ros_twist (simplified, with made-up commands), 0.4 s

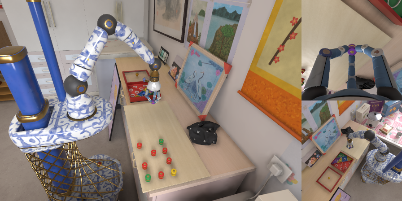R 495 78 86, 0 0 -100, 100 1 0, 19, tips 0 -17 146, 16 9 146, -15 8 146. Base. Camera 223 -821 723, 22 79 -56, 97 -25 4

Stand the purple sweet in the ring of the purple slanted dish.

twist: {linear: {x: 0.063, y: 0.285, z: -0.001}, angular: {x: 0.00, y: 0.00, z: 0.00}}
gripper: {position: 0.004}
thumb: {thumb_x: 0.000, thumb_y: 0.000, thumb_z: 0.000}
index: {index_x: 0.000, index_y: 0.000, index_z: 0.000}
middle: {middle_x: 0.000, middle_y: 0.000, middle_z: 0.000}
cmd_vel: {linear: {x: 0.000, y: 0.000}, angular: {z: 0.000}}
